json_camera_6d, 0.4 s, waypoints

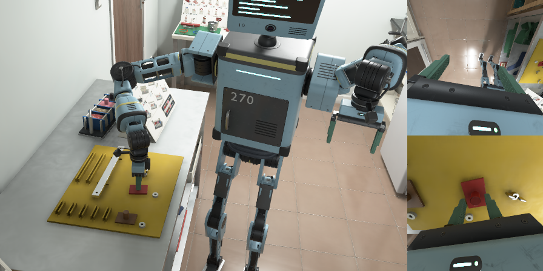R -260 190 1680, -8 84 54, -8 -54 84, 42. L 417 22 1186, -7 84 54, -94 -23 24, 110. Base. Camera 1130, 7 -84 -54
{"right": {"position": [-0.260, 0.190, 1.680], "rotation": [-0.994, -0.021, -0.110, -0.081, -0.542, 0.836], "gripper": 0.042}, "left": {"position": [0.417, 0.022, 1.186], "rotation": [-0.329, 0.488, -0.809, -0.942, -0.234, 0.242], "gripper": 0.110}, "base": [0.000, 0.000, 0.000]}

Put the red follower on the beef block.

{"right": {"position": [-0.260, 0.200, 1.687], "rotation": [-0.994, -0.022, -0.110, -0.081, -0.541, 0.837], "gripper": 0.043}, "left": {"position": [0.417, 0.022, 1.185], "rotation": [-0.329, 0.487, -0.809, -0.942, -0.234, 0.242], "gripper": 0.110}, "base": [0.000, 0.000, 0.000]}
